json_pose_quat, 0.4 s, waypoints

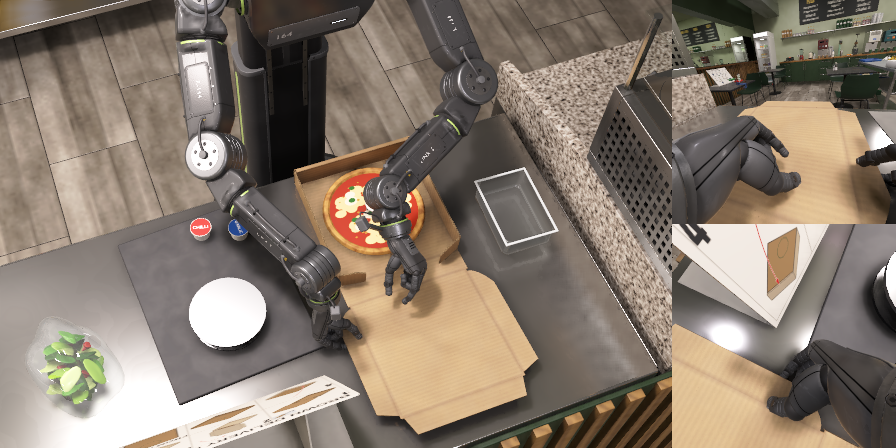R 688 -132 24, 37 65 -66, 0 -71 -70, 14, tips 13 21 104, 13 58 105, 5 37 62, -8 34 55, -18 33 50. L 645 -17 62, 42 -43 -80, -82 -56 -13, 13, tips 12 -21 105, 12 -58 105, 5 -37 62, -9 -34 56, -18 -33 50. Base. Camera 1406 -475 1736, -48 20 -85, 36 93 2
{"right": {"position": [0.688, -0.132, 0.024], "rotation": [0.374, -0.908, 0.070, -0.176], "gripper": 0.014, "thumb": [0.013, 0.021, 0.104], "index": [0.013, 0.058, 0.105], "middle": [0.005, 0.037, 0.062], "ring": [-0.008, 0.034, 0.055], "little": [-0.018, 0.033, 0.050]}, "left": {"position": [0.645, -0.017, 0.062], "rotation": [0.091, 0.830, -0.460, 0.303], "gripper": 0.013, "thumb": [0.012, -0.021, 0.105], "index": [0.012, -0.058, 0.105], "middle": [0.005, -0.037, 0.062], "ring": [-0.009, -0.034, 0.056], "little": [-0.018, -0.033, 0.050]}, "base": [0.000, 0.000, 0.000]}

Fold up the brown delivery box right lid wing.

{"right": {"gripper": 0.013, "index": [0.013, 0.056, 0.104], "middle": [0.005, 0.036, 0.062]}, "left": {"position": [0.675, -0.006, 0.024], "rotation": [0.135, 0.863, -0.358, 0.330], "index": [0.012, -0.057, 0.105], "ring": [-0.009, -0.034, 0.055], "little": [-0.018, -0.033, 0.049]}}
